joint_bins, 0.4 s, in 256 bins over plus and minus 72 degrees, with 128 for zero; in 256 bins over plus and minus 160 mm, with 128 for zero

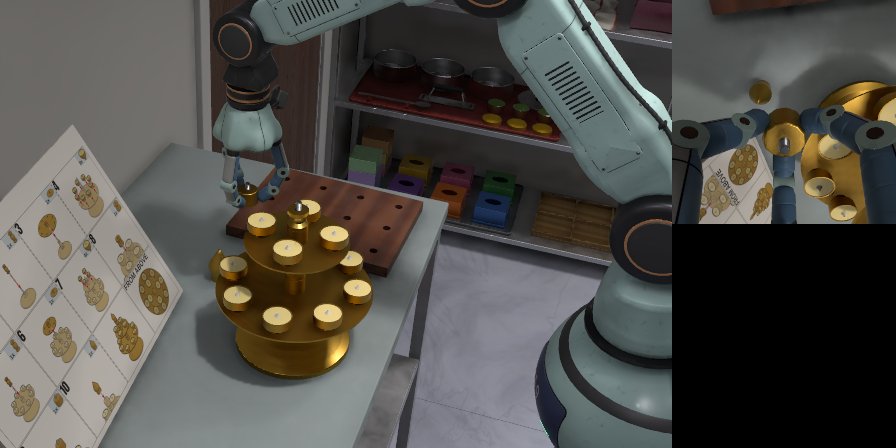R joints 21 29 86 3 57 -148, 505 -199 158, 0 0 -100, -57 82 0, 26, tips 0 -21 146, 19 11 146, -17 10 146. Torso joints 279. Base. Camera 394 942 901, -2 -82 -57, -100 -2 6

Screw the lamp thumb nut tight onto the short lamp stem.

119 106 142 126 136 119 21 128 128 128 128 128 128 128 128 128 128 128 128 128
